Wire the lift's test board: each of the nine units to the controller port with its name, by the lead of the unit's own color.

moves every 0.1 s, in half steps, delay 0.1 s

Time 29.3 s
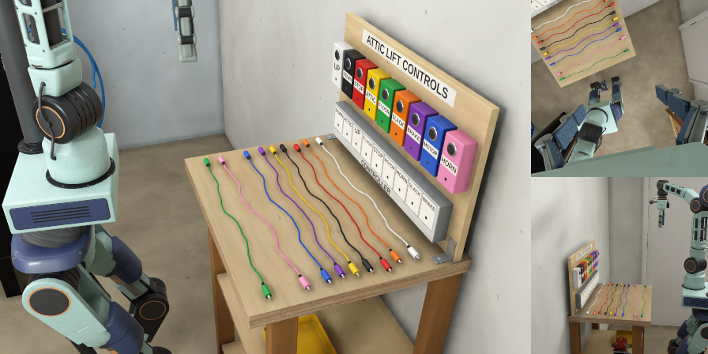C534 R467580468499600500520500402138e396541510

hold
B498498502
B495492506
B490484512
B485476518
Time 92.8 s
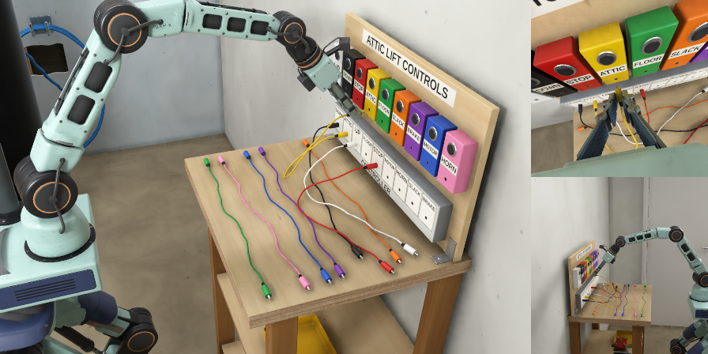C534 R552654557558579520533499406012e431585510

R514492504
R511498505
R511500505
R512498503
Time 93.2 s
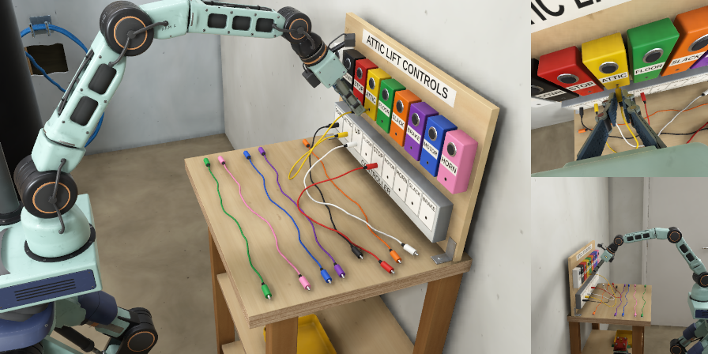C534 R555653558558579520533499406012e433587511

R516500505501500498500
R519500508502502497500
R525502509503502495500
R531502511502500494500
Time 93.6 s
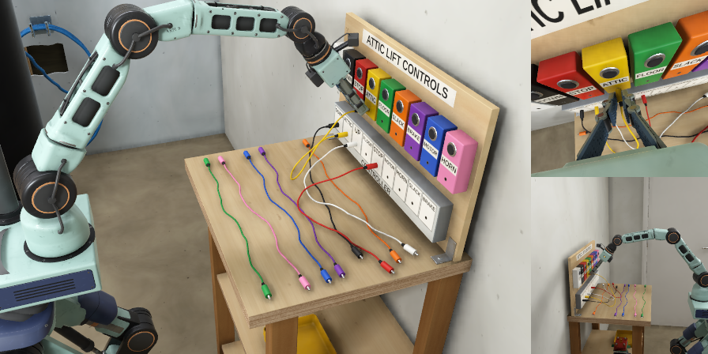C534 R557653559558579520533500405013e435589512

R525500509
R525500509
hold
hold
R509498504502500497500
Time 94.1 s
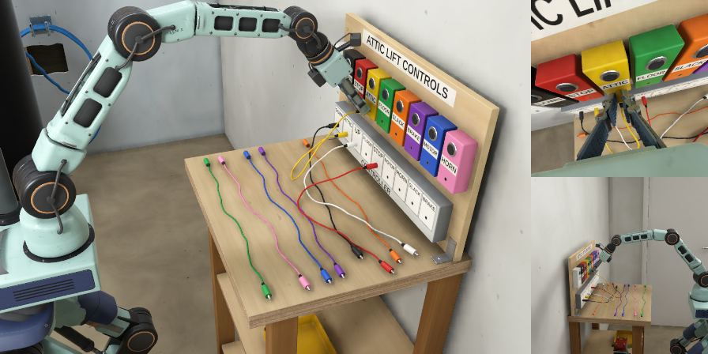C534 R558653559558579519533499406012e437590513

R498498499501500498500
R496498500
hold
hold
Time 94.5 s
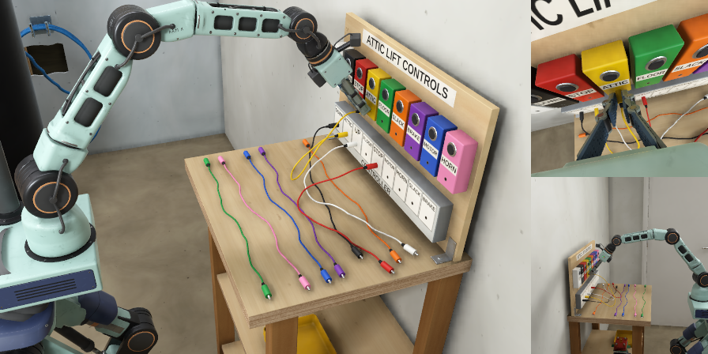C534 R558653559558579520533500405012e436589512

hold
hold
R496498500499500502512
hold
R498498499
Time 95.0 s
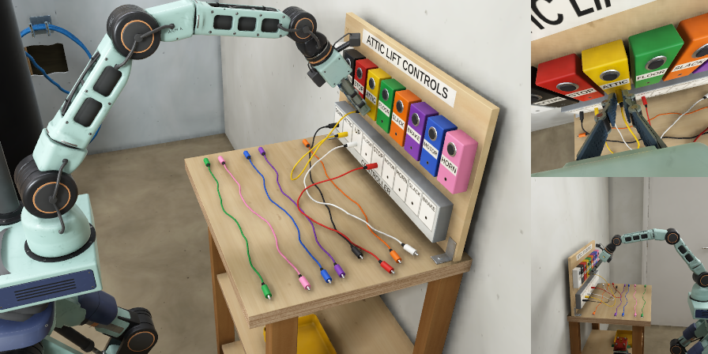C534 R558653559558579519533499405019e436589512

hold
R484498492
R454492479
R431488463501508498500
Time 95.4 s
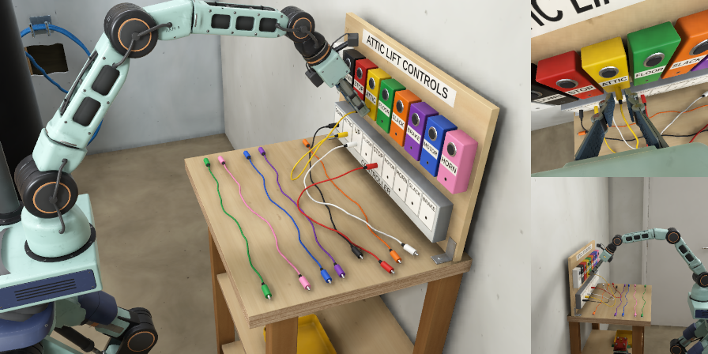C534 R555653558558579519533499405025e435588512

R426492449500520500500
R435500439501530503500
R449506431501536503500
R468512424499540502500
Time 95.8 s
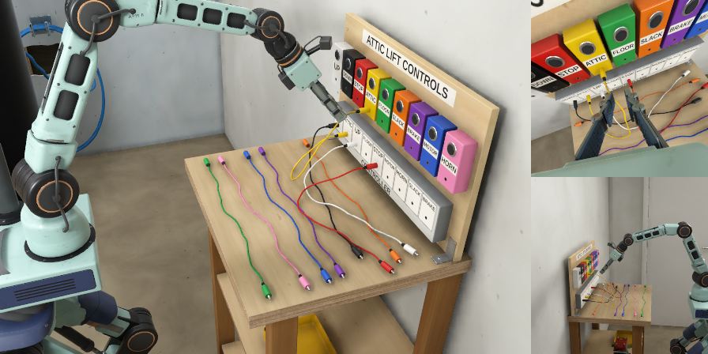C534 R540651546561579511517500401025e419579507

R486520422499540502500
R502524420499540502500
R512526419499540502500
R520528425499538502500
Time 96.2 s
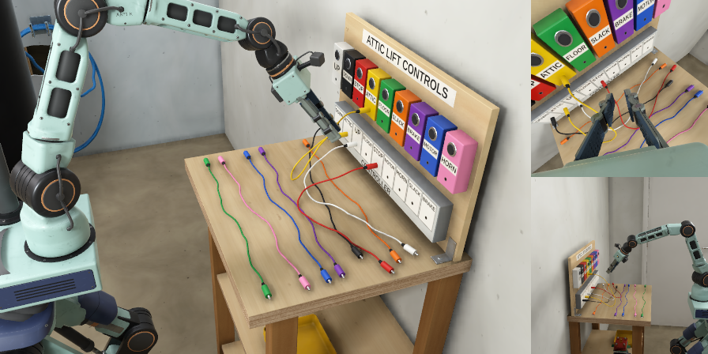C534 R538655529561579493488500401025e414577508

R526530426498538499500
R532530428498538499500
R534532429500538500500
R537534429500538500500
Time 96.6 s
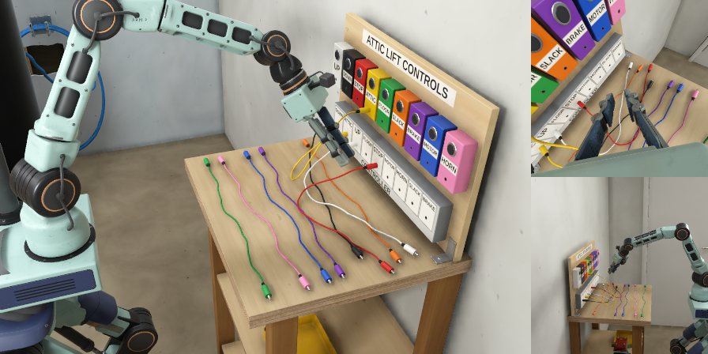C534 R544661513556579475460500408025e420581513

R536536430500538500500
R534536434497538501500
R534540434498538499500
R534544434498538499500
